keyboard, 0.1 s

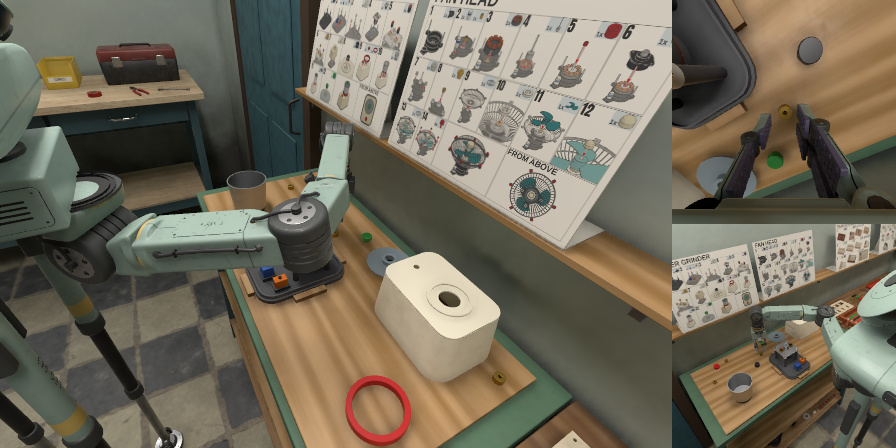R 15 547 781, -1 100 -1, 3 1 100, 32. Base. Camera 615, 2 58 81, 100 -3 0

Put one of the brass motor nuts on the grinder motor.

-
